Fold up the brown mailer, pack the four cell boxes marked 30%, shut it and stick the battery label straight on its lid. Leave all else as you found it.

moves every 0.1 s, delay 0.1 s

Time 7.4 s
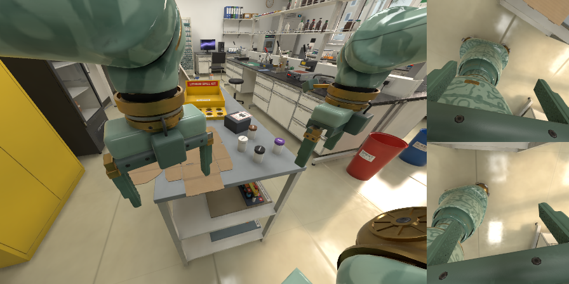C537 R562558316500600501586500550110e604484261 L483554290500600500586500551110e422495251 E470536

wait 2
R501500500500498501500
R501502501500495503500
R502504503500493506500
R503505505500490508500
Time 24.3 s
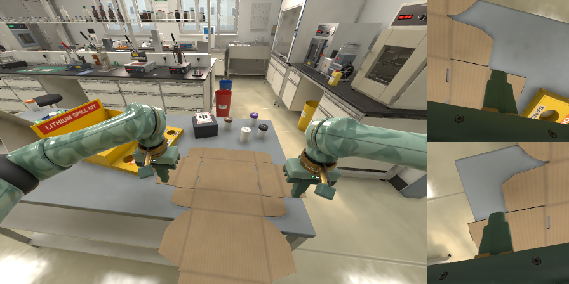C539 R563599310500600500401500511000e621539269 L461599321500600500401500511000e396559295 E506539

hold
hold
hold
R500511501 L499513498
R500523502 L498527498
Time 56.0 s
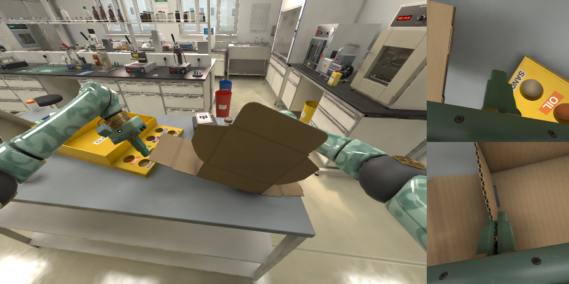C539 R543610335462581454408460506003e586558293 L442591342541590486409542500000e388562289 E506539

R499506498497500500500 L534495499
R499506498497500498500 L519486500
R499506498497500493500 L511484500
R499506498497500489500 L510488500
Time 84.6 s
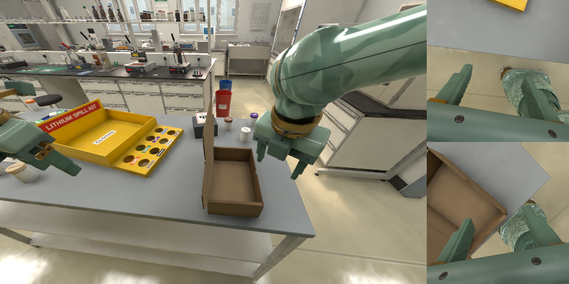C539 R538564307513598515576500434070e591489268 L417562302504598520598500481070e363537249 E506539

hold
hold
L499499499
hold
L500499499
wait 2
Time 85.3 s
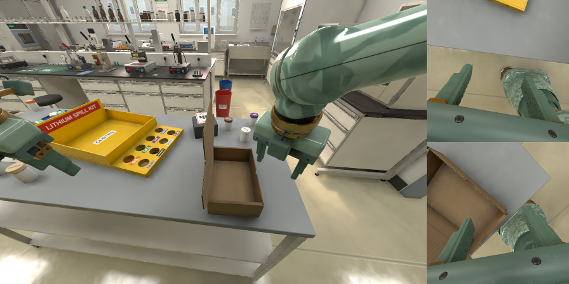C539 R538564307513598515576500435070e591489268 L417562302504598520598500481070e363537249 E506539

hold
B500497502
B499493505
B499490509
B499487511
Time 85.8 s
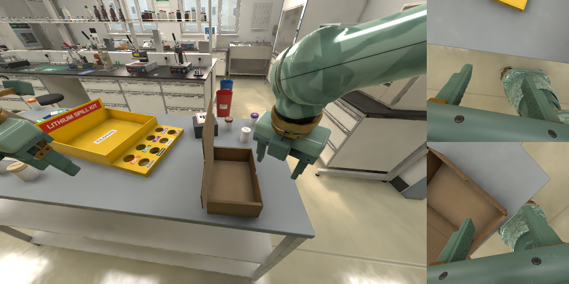C539 R538564307513598515576500435070e591489268 L417562302504598520598500481070e363537249 E506539

B499483513
B498480516
B498477519
B498474521
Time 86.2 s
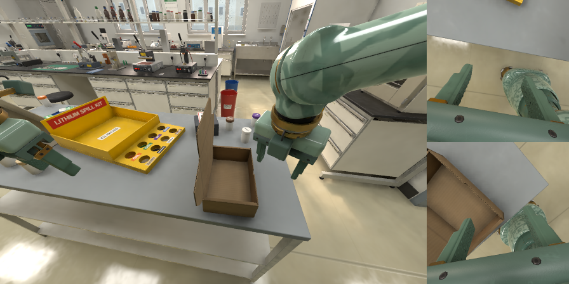C539 R538564307513598515576500435070e591489267 L417562302504598520598500481070e362537250 E506539

B498470524
R501500500 B498467526
B498464528
B498462530
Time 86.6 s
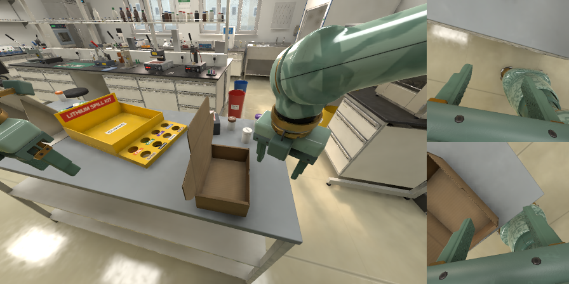C539 R538564307513598515576500435070e590489267 L417562302504598520598500481070e362537251 E506539

B497459533
B497456536
B497454537
B497452539
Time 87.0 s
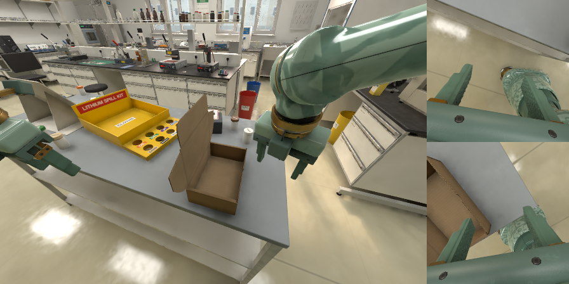C539 R538564307513598515576500435070e590489267 L417562302504598520598500481070e362537251 E506539

B497449541
B498447542
B498446543
B497443546
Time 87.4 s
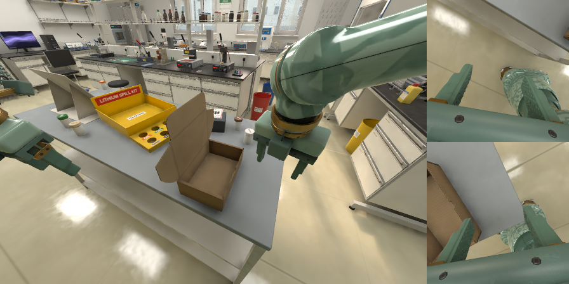C539 R538564307513598515576500435070e589489267 L417562302504598520598500481070e361537252 E506539

B497441547
B497440548
B497439549
B497438550
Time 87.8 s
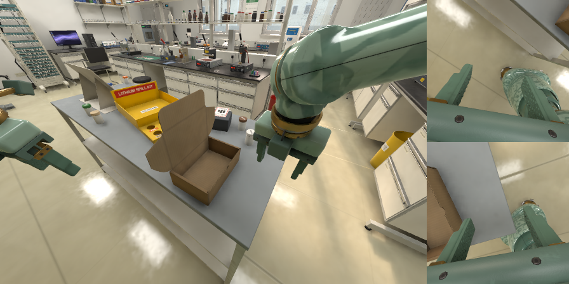C539 R538564307513598515576500435070e589489267 L417562302504598520598500481070e361537252 E506539

B497437550
B497435552
B497435552
B497435552
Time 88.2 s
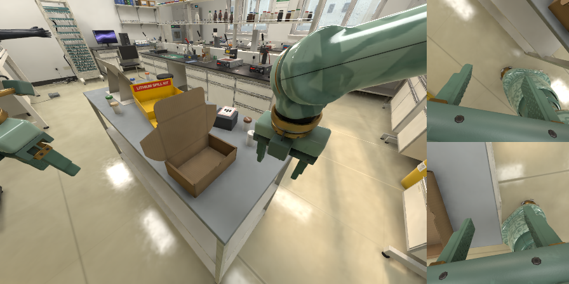C539 R538564307513598515576500435070e589489267 L417562302504598520598500481070e361537252 E506539

B497435552
B497434553
B497434553
B497434553
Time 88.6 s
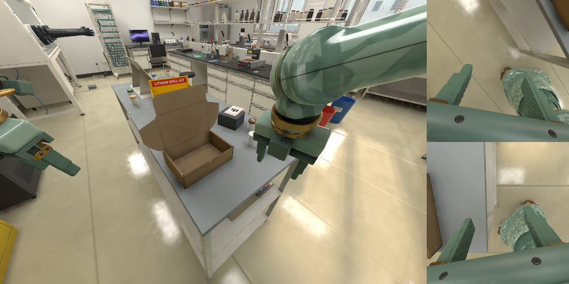C539 R538564307513598515576500435070e589489267 L417562302504598520598500481070e361537252 E506539

B498435552
B498436551
B497436551
B497437550
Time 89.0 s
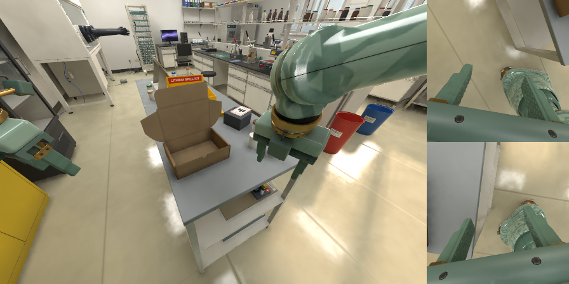C539 R538564307513598515576500435070e589489267 L417562302504598520598500481070e361537252 E506539

B497438550
B497441548
B497441547
B497442546
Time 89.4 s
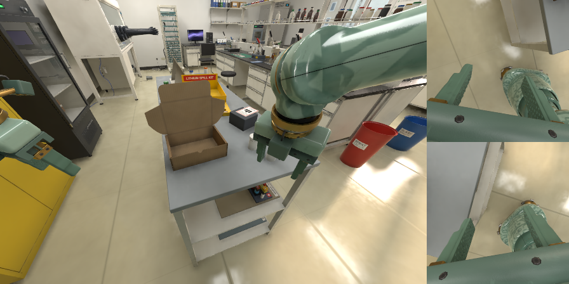C539 R538564307513598515576500435070e589489267 L417562302504598520598500481070e361537252 E506539

B497444545
B497446543
B497448542
B497451540
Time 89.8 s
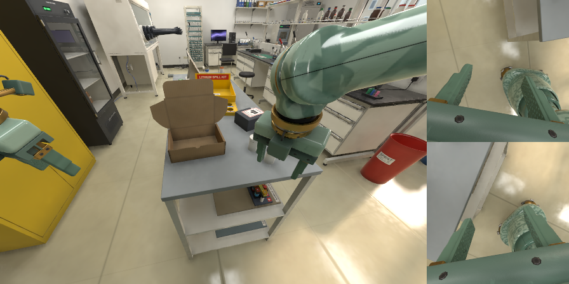C539 R538564307513598515576500435070e590489267 L417562302504598520598500481070e361537251 E506539

B498453538
B498455536
B497458534
B497461531
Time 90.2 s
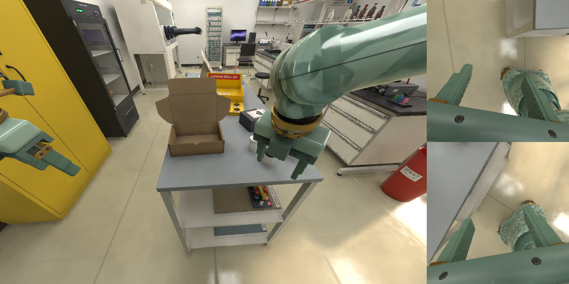C539 R538564307513598515576500435070e590489267 L417562302504598520598500481070e361537251 E506539

B498463529
B498466527
B498469525
B498472522
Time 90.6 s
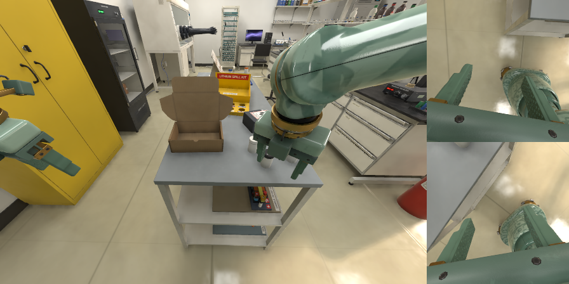C539 R538564307513598515576500435070e590489267 L417562302504598520598500481070e362537250 E506539

B498475520
B498479518
B499482514
B499485511
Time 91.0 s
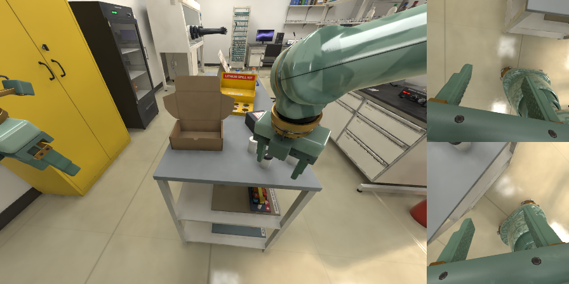C539 R538564307513598515576500435070e590489268 L417562302504598520598500481070e362537250 E506539

B499489509
B499492507
B499495504
hold
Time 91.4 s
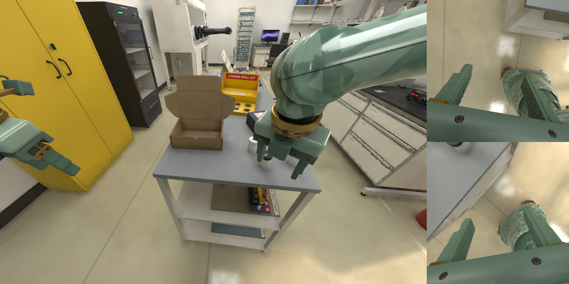C539 R538564307513598515576500435070e591489268 L417562302504598520598500481070e363537249 E506539

B500498502
B500494504
B500490507
B500487510
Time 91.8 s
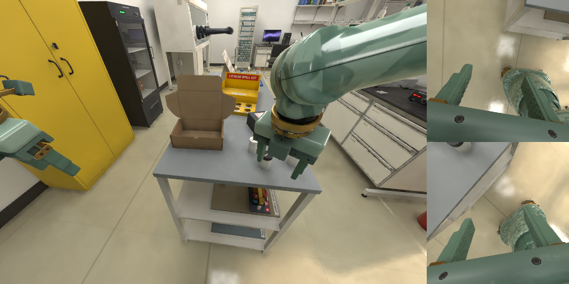C539 R538564307514598515576500435070e591489268 L417562302504598520598500481070e363537249 E506539

B501484512
B501480515
B500477517
B500474520
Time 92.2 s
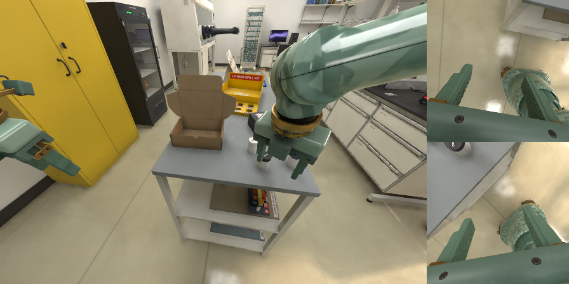C539 R538564307513598515576500435070e591489267 L417562302504598520598500481070e363537250 E506539

B500470522
B500467525
B501464527
B501461529
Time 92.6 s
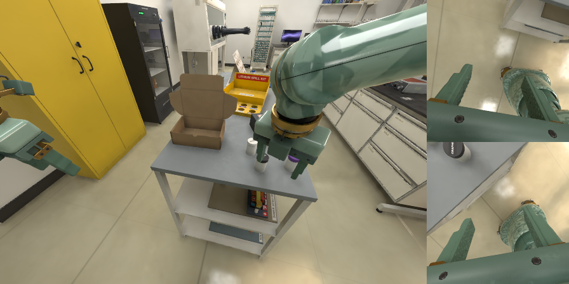C539 R538564307513598515576500435070e590489267 L417562302504598520598500481070e362537250 E506539

B501458531
B501455534
B501453535
B501450537
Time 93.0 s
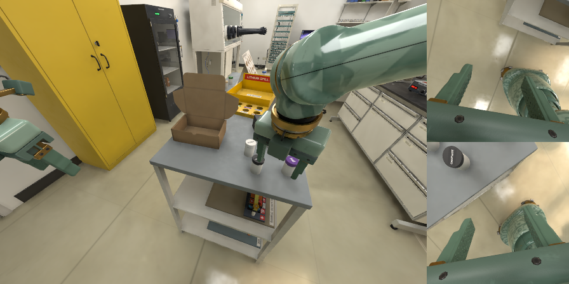C539 R538564307513598515576500435070e590489267 L417562302504598520598500481070e361537251 E506539

B502448539
B502446541
B502443542
B502441544
